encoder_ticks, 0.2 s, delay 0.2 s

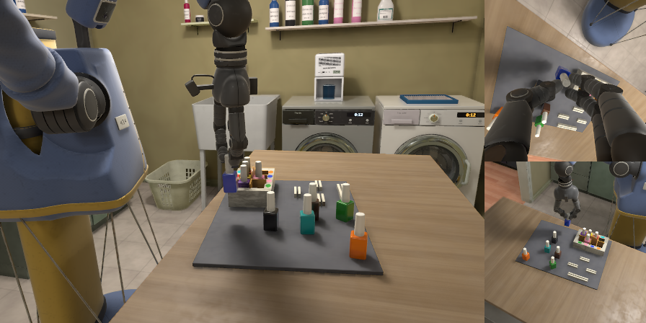R joints 2 127 8 127 -67 40 35, 497 -472 151, -3 12 -99, -22 97 13, 5, tips 0 -15 176, 15 15 178, -15 10 176. Torso joints 488. Base. Camera 506 -1176 348, 1 96 -29, 100 -2 -3
2066,3496,2143,3494,1283,2507,2449,5,0,-15,176,15,15,178,-15,10,176,488,0,0,2048

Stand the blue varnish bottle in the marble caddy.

1977,3565,2272,3468,1340,2565,2539,0,0,-12,174,15,11,176,-15,11,176,488,0,0,2048
